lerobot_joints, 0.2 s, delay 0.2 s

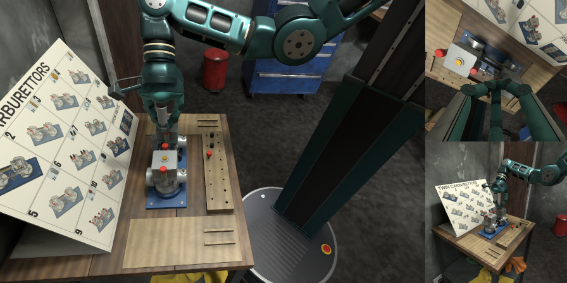R joints 50 34 68 41 -107 89, 435 -313 147, 0 0 -100, -61 -79 0, 0, tips 0 -7 153, 6 4 153, -5 3 152. Torso joints 836. Base. Camera 657 40 520, -52 -46 -72, -72 69 8
{"j1.pos": 49.9, "j2.pos": 34.0, "j3.pos": 68.1, "j4.pos": 41.3, "j5.pos": -107.0, "j6.pos": 88.6, "grip.pos": 0, "thumb_x.pos": 0.0, "thumb_y.pos": -6.7, "thumb_z.pos": 153.1, "index_x.pos": 6.2, "index_y.pos": 3.6, "index_z.pos": 152.6, "middle_x.pos": -5.5, "middle_y.pos": 3.2, "middle_z.pos": 151.8, "t1.pos": 836.0, "forward.pos": 0.0, "left.pos": 0.0, "turn_left.pos": 0.0}

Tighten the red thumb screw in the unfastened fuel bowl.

{"j1.pos": 47.4, "j2.pos": 22.2, "j3.pos": 87.1, "j4.pos": 27.3, "j5.pos": -79.9, "j6.pos": 137.1, "grip.pos": 0, "thumb_x.pos": 0.0, "thumb_y.pos": 3.2, "thumb_z.pos": 148.0, "index_x.pos": -3.5, "index_y.pos": -2.0, "index_z.pos": 146.6, "middle_x.pos": 4.1, "middle_y.pos": -2.4, "middle_z.pos": 146.4, "t1.pos": 835.3, "forward.pos": 0.0, "left.pos": 0.0, "turn_left.pos": 0.0}
